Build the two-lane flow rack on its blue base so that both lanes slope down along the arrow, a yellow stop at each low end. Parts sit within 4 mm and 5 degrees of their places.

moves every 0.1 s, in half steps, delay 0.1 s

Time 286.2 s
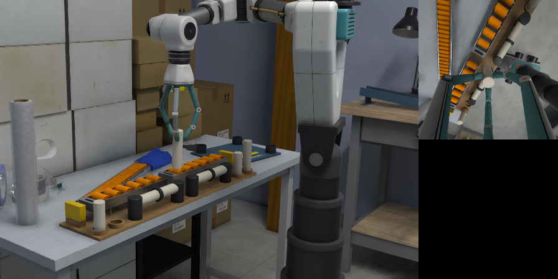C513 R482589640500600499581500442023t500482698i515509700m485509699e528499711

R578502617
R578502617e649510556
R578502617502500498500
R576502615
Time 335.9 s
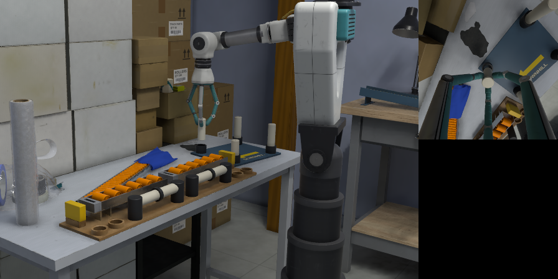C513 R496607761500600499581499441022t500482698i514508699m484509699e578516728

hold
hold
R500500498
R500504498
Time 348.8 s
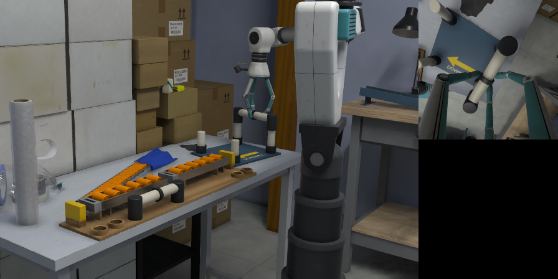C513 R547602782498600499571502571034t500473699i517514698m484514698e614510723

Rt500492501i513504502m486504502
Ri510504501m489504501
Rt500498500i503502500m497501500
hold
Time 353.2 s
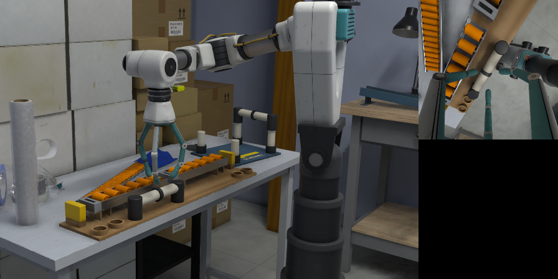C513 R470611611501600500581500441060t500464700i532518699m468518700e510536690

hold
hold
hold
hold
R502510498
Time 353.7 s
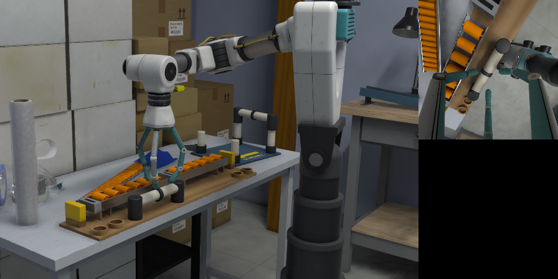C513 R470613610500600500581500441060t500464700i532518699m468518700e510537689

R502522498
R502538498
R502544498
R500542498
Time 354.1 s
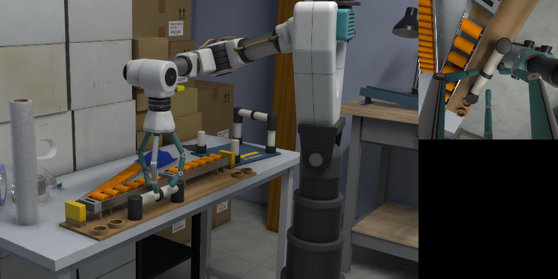C513 R470617610500600500581500441060t500464700i532518699m468518700e510539689

R500534498
R502522498
R502510498
hold
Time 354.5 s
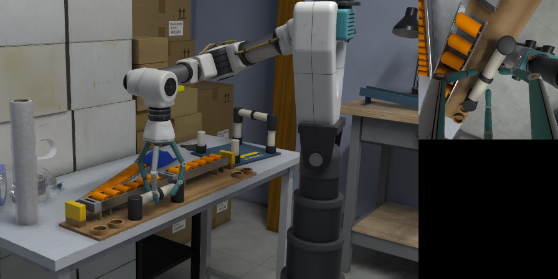C513 R470623610500600500581500441060t500464700i532518699m468518700e511542688

Rt500503500i498499500m502499500
Rt500509500i493496500m507496500
Rt500512500i490494500m510494500
Rt500511500i490494500m511494500
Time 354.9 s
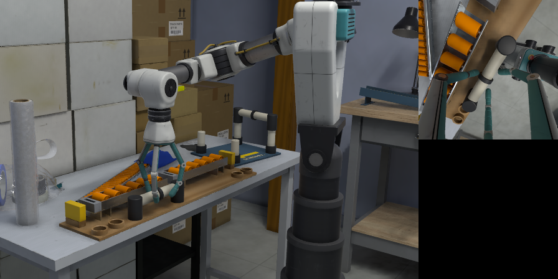C513 R470623610500600500581500441046t500472700i526515699m474515700e511542688

Rt500501499i498499499m502499499
Rt500505498i495496498m505496498
Rt500509497i490493496m510493496
Rt500510497i489493496
Rt500513497i488492497m512492497
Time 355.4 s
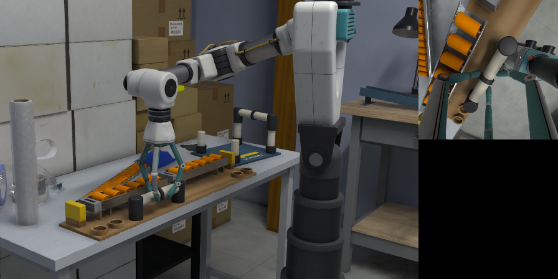C513 R470623610500600500581500441040t500473699i522514699m478514699e511542688

hold
Ri492492498m508491497
Ri492492497m507492497
hold
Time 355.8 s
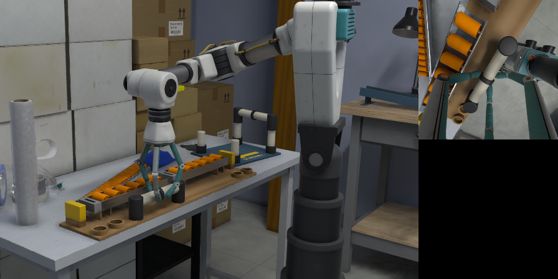C513 R470623610500600500581500441035t500473699i518514698m483514698e511542688

hold
R500472500
R502446504500498500500
R508414520500494500500
R517398542500486500500
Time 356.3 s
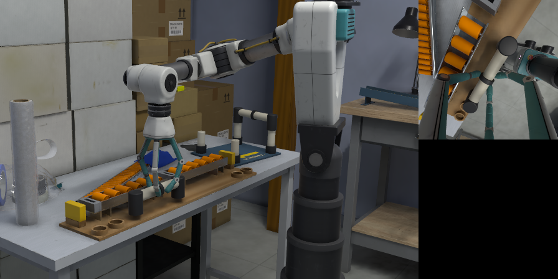C513 R470618611500600500581500441034t500473699i517514698m483514698e511541689

R527406574500476500500
R535426603500468500500
R540452623500464500500
R544470631500460500500
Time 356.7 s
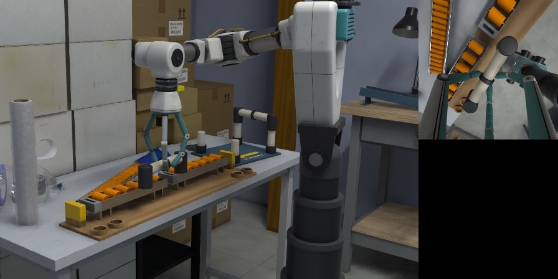C513 R474604624499600500588501453034t500473699i517514698m483514698e517532699

R546480635502458500500
R546484635502458498500
R546486635502458498500e623466572
R546486635500458500500e627466562
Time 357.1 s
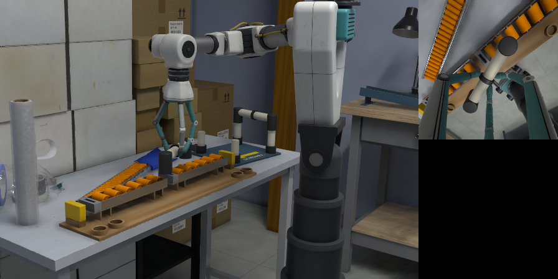C513 R481601647499600500597501475034t500473699i517514698m483514698e535527714

R546484635500458500500e629466554
R546484635502458500500
R546484635502458500500
R546486635502458500500
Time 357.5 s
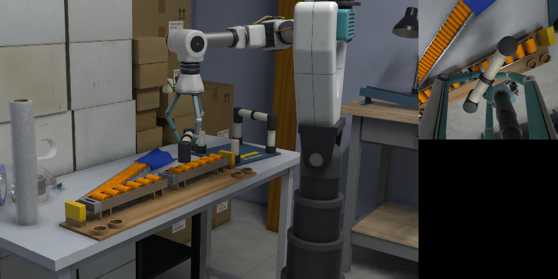C513 R488599670499600500600501499034t500473699i517514698m483514698e555522724

R546486635502458500500
R546484635502458500500
R546484635502458500500
R546484635502458500500
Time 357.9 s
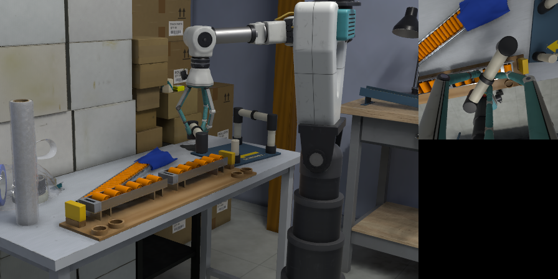C513 R495597693499600500597501522034t500473699i517514698m483514698e574518728

R546484635500458500500
R546484635500458500500
R546484637502458500500
R546486635502458500500
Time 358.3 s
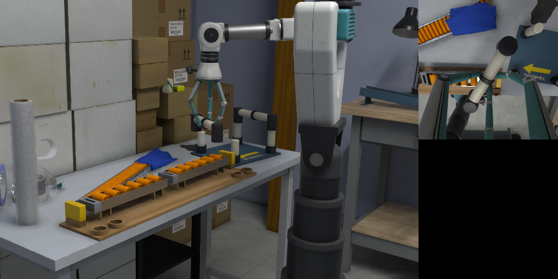C513 R502595716499600499589501545034t500473699i517514698m483514698e589515728

R544488633502458502500
R542492629502460502500
R536504609502466502500
R529516582502474500500
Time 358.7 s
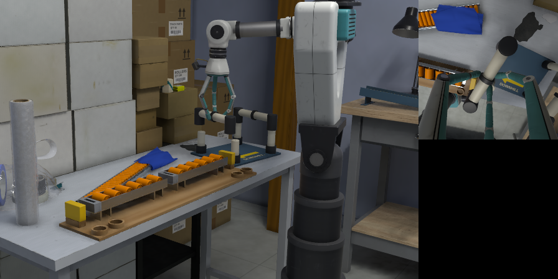C513 R509594738499600499577501564034t500473699i517514698m483514698e597514727

R517524546
R510526520
R504518504
hold
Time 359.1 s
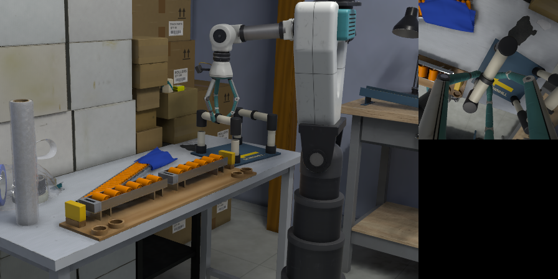C513 R511599747499600500571501571034t500473699i517514698m483514698e599514727

hold
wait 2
R500500498498498502500
R500504498
R502508498
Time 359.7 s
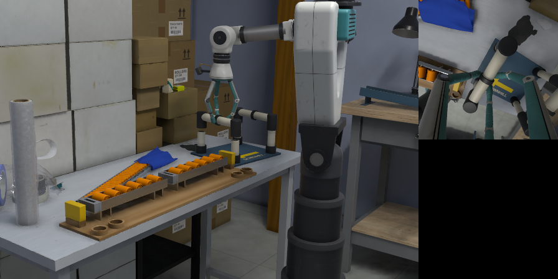C513 R511600747499600500571501571034t500473699i517514698m483514698e599514727

R502512498
R502518498
R502520498
R500522498
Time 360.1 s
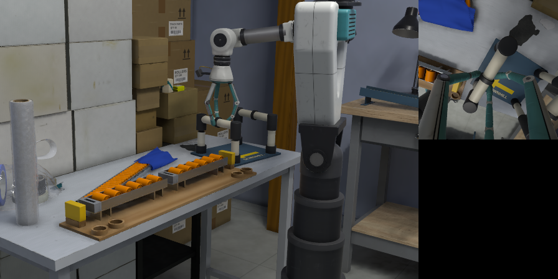C513 R511602747498600499570502571034t500473699i517514698m483514698e599515727

R500522496
R500524496
R502522496
R502514498
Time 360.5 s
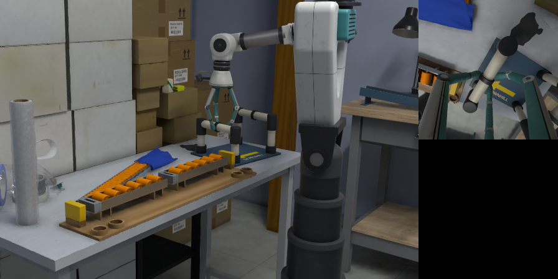C513 R511607747498600499570502571034t500473699i517514698m483514698e598516727

hold
hold
hold
R500498496
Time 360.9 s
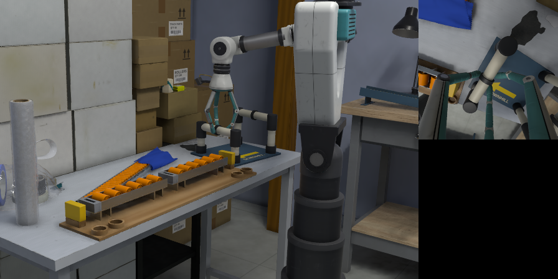C513 R511609747498600499570502571034t500473699i517514698m483514698e598516727

Rt500507498i498495499m502495499e496494502
Rt500498500i507500501m493500501
Rt500492500i512503501m487503501
Rt500492501i513504502m486504502
Rt500494500i511504501m490504501
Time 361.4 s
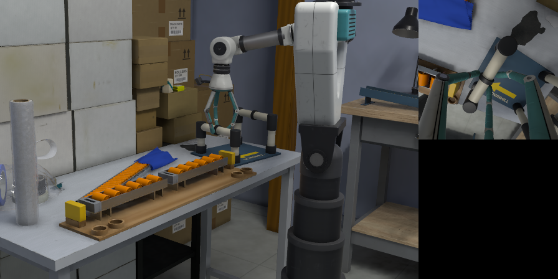C513 R511609747498600499570502571043t500470699i522515698m478514699e598515727

Rt500498500i504501500m497502500
Ri501500500
R502492498i498499500
R502474496500502500500
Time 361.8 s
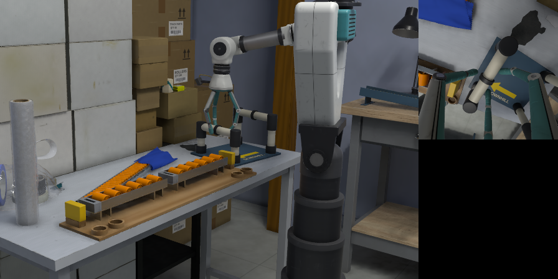C513 R511609747498600499570502571059t500465699i531518699m469518699e598515727

R500448492500504500500i499500500
R496424476498512500500
R491412458498522500500t500497500i503502500m497501500
R485426438500534498500t500491500i508505500m493504500
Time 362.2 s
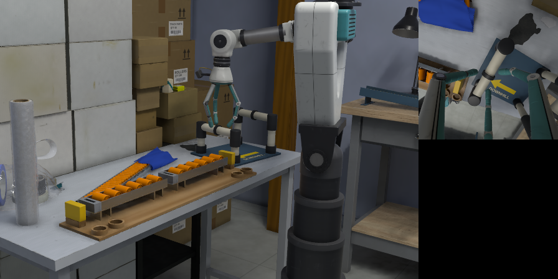C513 R511601745498600498573503568058t500464699i530517699m469518699e599514727

R481450424500542498500t500486500i512507500m488507500
R477478416500546498500t500484500i515509500m486508500
R475496414500548498500t500483500i515509500m485509500
R475508412498548498500t500487500i512507500m488507500
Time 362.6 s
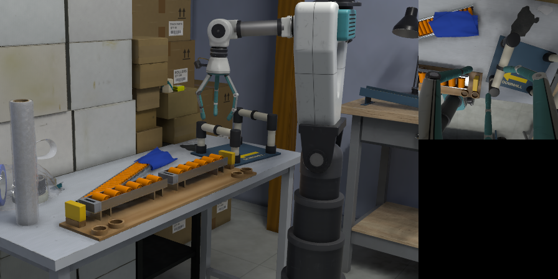C513 R508593733498600499587502550091t500448699i545526700m456526699e598513727

R475514412498548498500
R477518412498548500500
R477518412500548500500
R477518414500548500500
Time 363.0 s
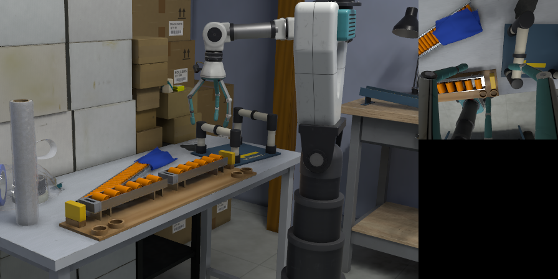C513 R504596719499600499597502524112t500438699i554531700m446531699e594514728

R475516414500548500500
R475516414500548498500
R475516412500548498500e450512501
R475518412500548500500e452508501
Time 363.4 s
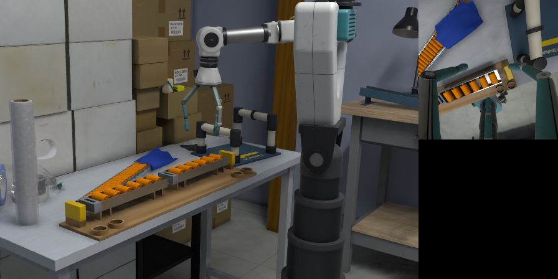C513 R500599705499600500600501497112t500438699i554531700m446531699e587517728

R475518414500548500500
R477518414500546500500
R475518414500548500500
R475522412500548500500
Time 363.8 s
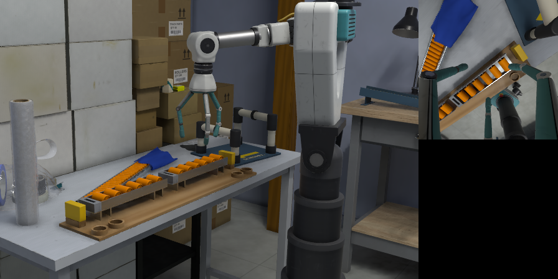C513 R496603691499600500595501470112t500438699i554531700m446531699e577518728

R477526414500548500500
R479534424500542500500
R485540438500534500500
R491538460
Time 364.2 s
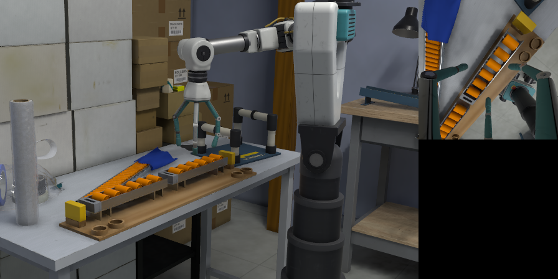C513 R492608678500600500585501447112t500438699i554531700m446531699e567523727

R496532478498510500500
R500520492
hold
hold
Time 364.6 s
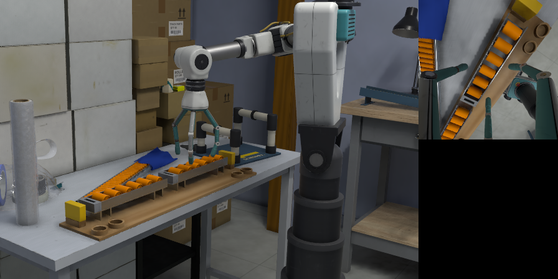C513 R491613674500600500581500441112t500438699i554531700m446531699e563526725

hold
hold
R500508498502500500500
R500520498502502500500
R500534498
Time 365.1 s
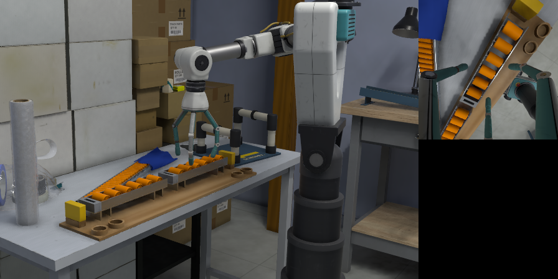C513 R491614674500600500581500441112t500438699i554531700m446531699e563526725

R500540498
R502538498
R502530498
R500518498
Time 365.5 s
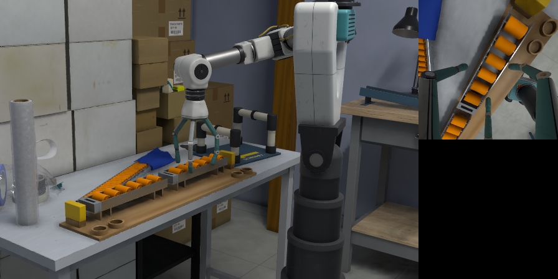C513 R491621675500600500580500440112t500438699i554531700m446531699e562529725

R500508498
hold
Rt500503500i498499500m503498500
Rt500505500i496497500m504497500
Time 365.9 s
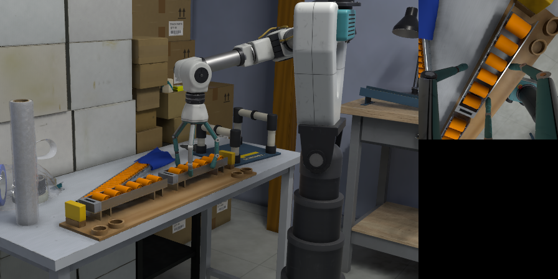C513 R491622675500600500580500440112t500438699i554531700m446531699e562530724

Rt500505500m505497500
Rt500505500i496497500m505498500
Rt500505500i496498500m505498500
Rt500505500i496498500m504497500
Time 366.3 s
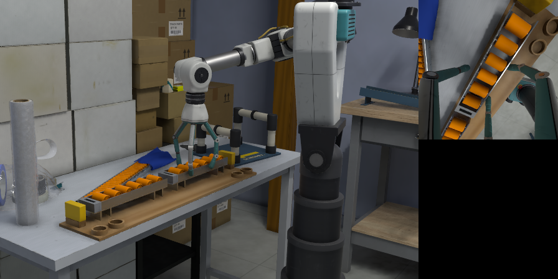C513 R491622675500600500580500440100t500444699i549528700m452528699e562530724

Rt500505500i496498500m504497500
Rt500505500i496497500m504497500
Rt500505500i496497500m504497500
Rt500505500i496497500m504497500
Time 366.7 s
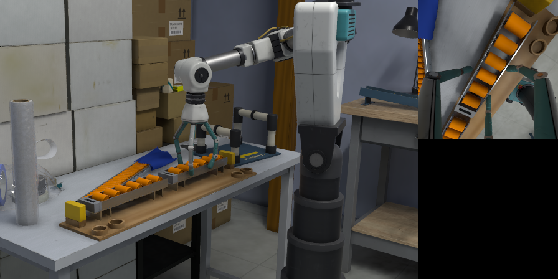C513 R491622675500600500580500440090t500451699i545526700m455526699e562530724

Rt500505500i501500500m504497500
Rt500505500i501500500m504497500
Rt500505500i501501500m504497500
Rt500500501m504497500
Rt500499500m500499500
Rt500509499i489493499m510493499
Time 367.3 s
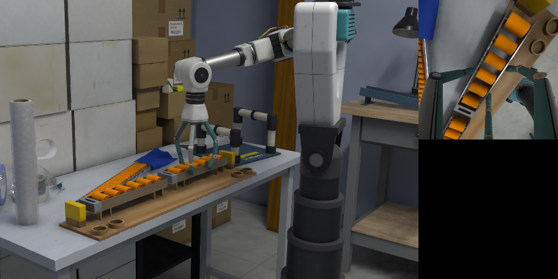C513 R491622675500600500580500440083t500456700i544526700m460524700e562530724

Rt500519496i478487497m520487496
Rt500525495i471483494m529482493
Rt500525494i479484495m523482494
Rt500530494i485481496m518479495
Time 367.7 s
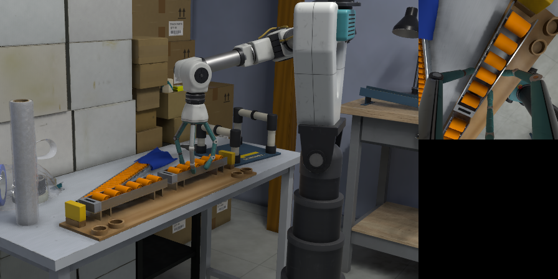C513 R491623675500600500580500440063t500458699i528523698m473523698e562530724

Rt500527495i491480497m512478496
Ri491479497m510477496
Ri492478496m510476495
Ri493479496m509476495
Rm508476495
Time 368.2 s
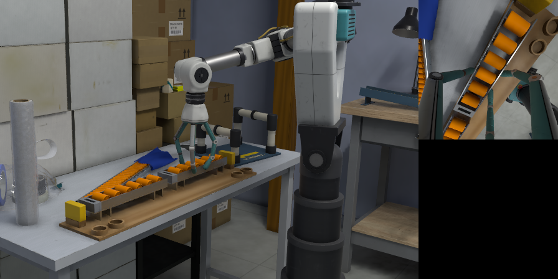C513 R491623675500600500580500440062t500457699i528522698m474522698e562530724

R500484496t500527495i497481498m504477497
R500462496t500525495i500482498m502478497
R502428500t500525496i502483499m501480498e512468508
R504396508t500525496m500482498e518454510
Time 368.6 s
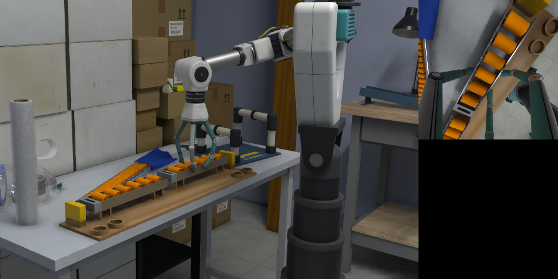C513 R491621675500600500580500440063t500455699i528520698m473520698e562529724

R510376526t500525496i502485498
R517374548502502498500t500524496m500483498
R527388574504504496500i502486498
R533410598504506496500
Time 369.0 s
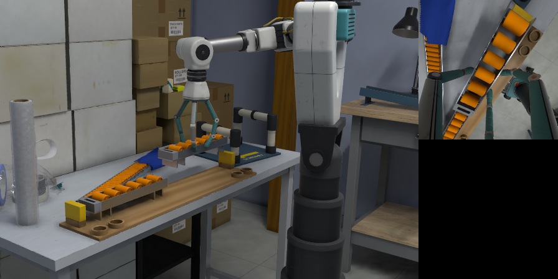C513 R492603678500600500580500440063t500455699i529520698m473520698e566521727

R538432615504506496500m499484498
R542448625504506496500i502487499
R542456629506506494500
R542458629506506494500
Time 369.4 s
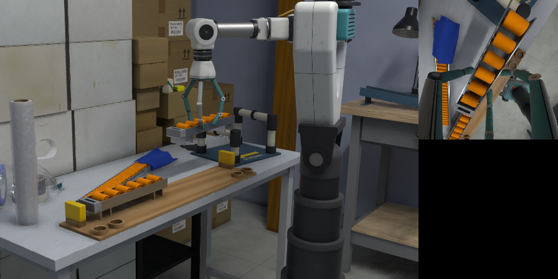C513 R498591697502600502578500438063t500455699i529520698m473520698e579516728

R542460629506506494500
R544460631506506496500
R544460631506506496500
R544460631508506496500
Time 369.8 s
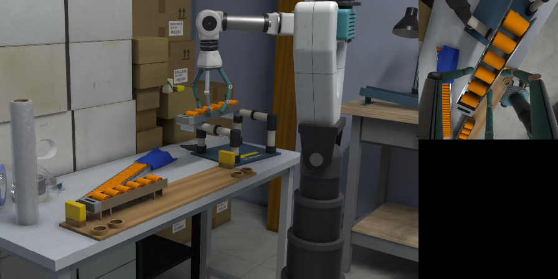C513 R505585719505600505576499435063t500455699i529520698m473520698e589513728

R542460629508506496500
R542460629508506496500
R544470629506506496500
R544486627506506496500
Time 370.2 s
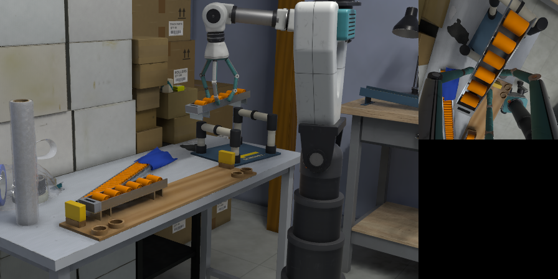C513 R511580741508599508574499432063t500455699i529520698m473520698e595511728

R540510607506506496500
R533534576
R521542544
R514540520e506500500
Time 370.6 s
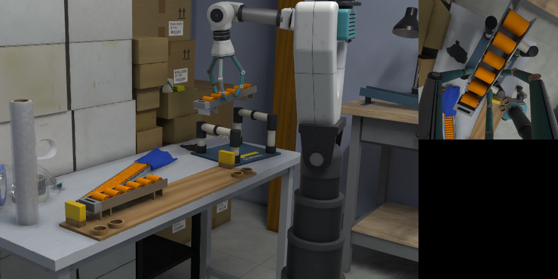C513 R518581761510599509571499430063t500455699i529520698m473520698e596511728

R508526506
hold
hold
hold
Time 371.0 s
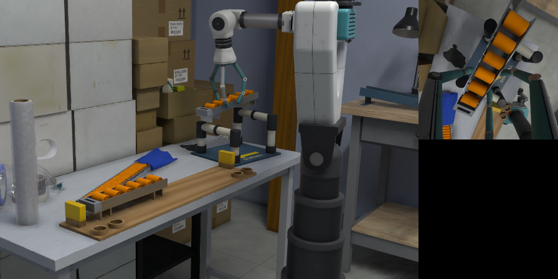C513 R519587764510599510571500430063t500455699i529520698m473520698e597511728

R500496496
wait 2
R502498496502500502500
R504502496504502504500
R506508496
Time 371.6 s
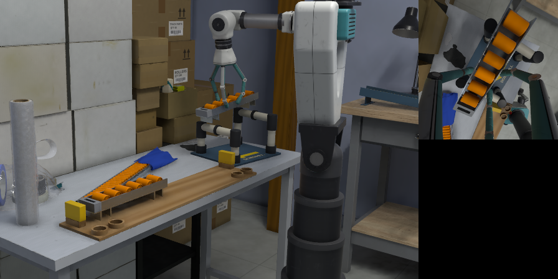C513 R519587764510599511571500430063t500455699i529520698m473520698e597511728

R506512496
R504518498
R504522500
R504522500
